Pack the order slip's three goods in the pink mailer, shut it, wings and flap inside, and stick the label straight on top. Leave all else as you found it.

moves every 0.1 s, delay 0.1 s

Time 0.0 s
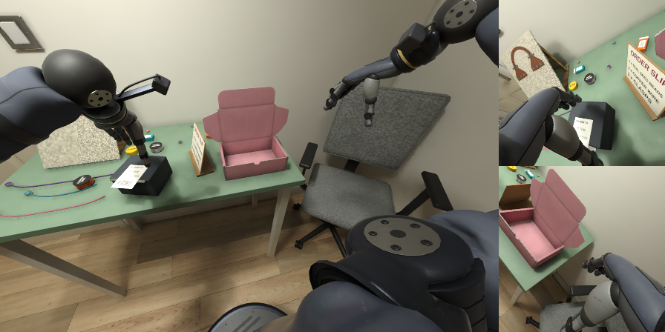C543 R566550355500600500445500584096t515488623i521606624m504606625r487607622l472604602e621524271 L431567338500600500555500416096t515512623i521394624m504394625r487393622l472396602e392540259 E467542

hold
R500499500 L500499500
R500496500e500496500 L500496500e500496500
R500491500e500491500 L500491500e500491500
R500487500e500487500 L500487499e500487500
R500484499e500484500 L500484499e500484500
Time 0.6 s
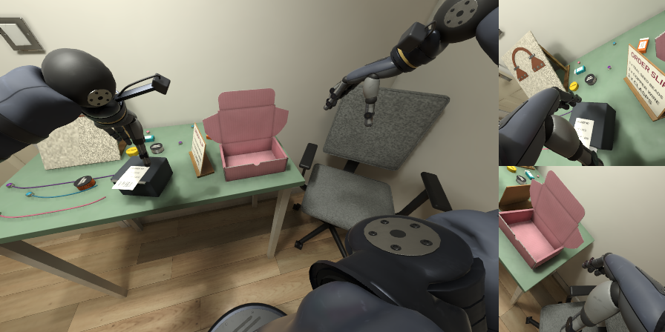C543 R566550355500600500445500584096t515488623i521606624m504606625r487607622l472604602e621524271 L431567338500600500555500416096t515512623i521394624m504394625r487393622l472396602e392540259 E467542

R500481499e500481500 L500481500e500481500
R500477500e500479500 L500477500e500479500
R500474500e499478501 L500474500e501477500
R499477500e500480501 L500477500e501479500
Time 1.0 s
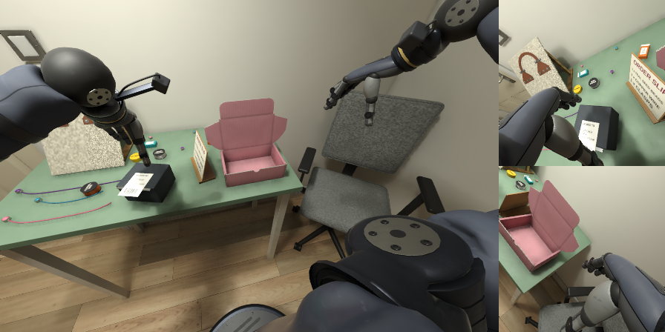C543 R566549355500600500445500584096t515488623i521606624m504606625r487607622l472604602e621524272 L431566338500600500555500416096t515512623i521394624m504394625r487393622l472396602e392540259 E467542

R500481500e500481500 L500481500e500481500
R500481500e500481500 L500482500e500481500
R500480499e500481500 L500480500e500480500
R500481499e500481500 L500481499e500481500
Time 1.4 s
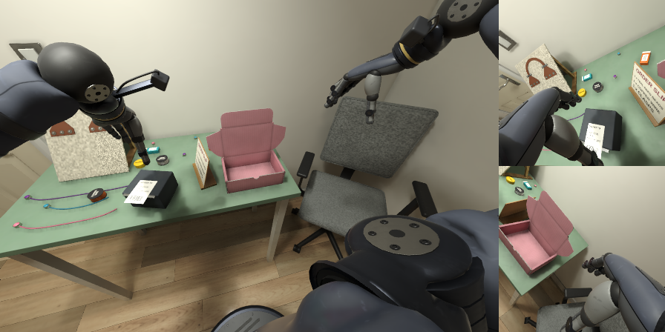C543 R566548355500600500445500584096t515488623i521606624m504606625r487607622l472604602e621524272 L431565338500600500555500416096t515512623i521394624m504394625r487393622l472396602e392539259 E467542

R500482500e500481500 L500482499e499482500
R500481500e500480500 L499481500e500481500
R499480500e500480500 L500480500e500480500
R499479500e500480500 L500479500e500480500
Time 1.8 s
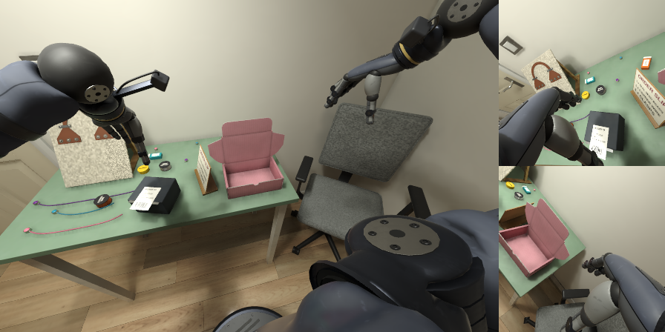C543 R566548355500600500445500584096t515488623i521606624m504606625r487607622l472604602e621524272 L431565338500600500555500416096t515512623i521394624m504394625r487393622l472396602e392540259 E467542

R500480500e500480500 L500480500e500480500
R500481499e500481500 L500481500e500480500
R500481499e500481500 L500481500e500481500
R500481500e500481500 L500481500e500481500
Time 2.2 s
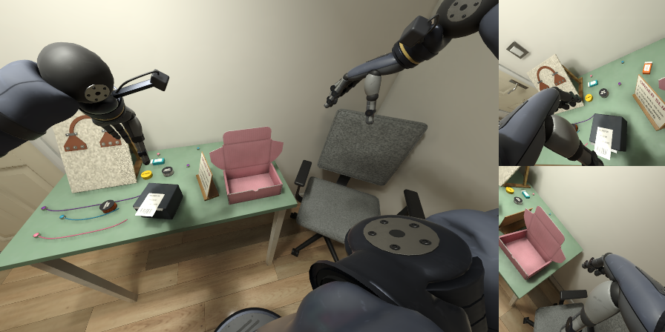C543 R565548355500600500445500584096t515488623i521606624m504606625r487607622l472604602e621524272 L431565338500600500555500416096t515512623i521394624m504394625r487393622l472396602e392539259 E467542

R500481500e500481500 L500482499e500481500
R500480500e500481500 L500480499e500481500
R500480500e500481500 L500480500e500481500
R500482500e500481500 L500481500e500481500
